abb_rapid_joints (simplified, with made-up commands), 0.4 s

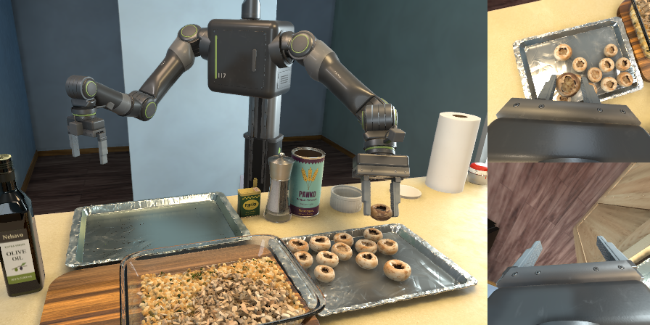R joints 48 11 68 13 -115 8, 641 -234 991, 0 0 -100, 0 100 0, 110. L joints 23 56 75 43 -71 -162, 596 616 1017, 50 23 -84, 42 -91 0, 47. Torso joints 809. Camera 1388 696 1390, -83 -44 -35, -48 88 3
T_ROB_R: MoveAbsJ [48.1,11.2,67.9,13.5,-114.7,8.1], v10, fine, tool0;
T_ROB_R: g_MoveTo 110.0;
T_ROB_L: MoveAbsJ [22.6,55.7,75.3,42.7,-71.5,-161.6], v10, fine, tool0;
T_ROB_L: g_MoveTo 47.1;
Set_torso [808.7];

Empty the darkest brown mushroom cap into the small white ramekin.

T_ROB_R: MoveAbsJ [48.2,11.2,67.6,13.4,-114.5,8.0], v10, fine, tool0;
T_ROB_L: MoveAbsJ [2.2,68.9,98.3,50.6,-67.2,-144.7], v300, fine, tool0;
T_ROB_L: g_MoveTo 45.3;
